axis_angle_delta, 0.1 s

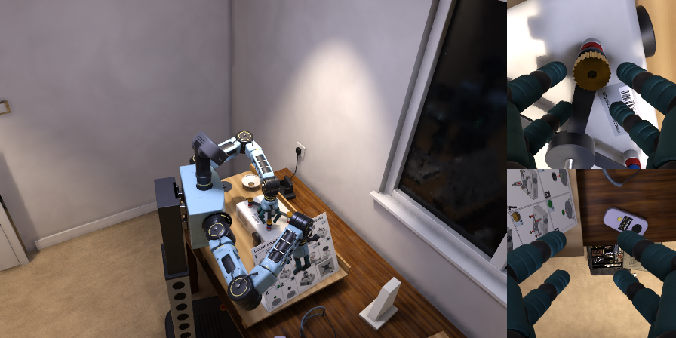R 335 -370 404, 0 0 -100, 20 -98 0, 38, tips 19 -27 131, 19 28 131, -19 27 131, -19 -27 131. L 370 65 232, 0 0 -100, -99 10 0, 38, tips 19 27 131, 19 -27 131, -19 -24 130, -19 24 130. Base. Camera -114 -1277 1607, 23 77 -60, 96 -27 3

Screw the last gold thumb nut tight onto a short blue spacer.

right position: 0.0 0.0 0.0; rotation: -1.00 0.04 0.06 0.1; gripper: 3.9; index: 0.0 0.0 0.0; middle: 0.0 0.0 0.0; ring: 0.0 0.0 0.0
left position: -1.1 -0.3 0.1; rotation: 0.00 0.00 1.00 36.6; gripper: 3.7; thumb: 0.0 0.0 0.0; index: 0.0 0.1 0.0; middle: 0.0 -0.2 0.0; ring: 0.0 0.2 0.1
base: 0.0 0.0 0.0
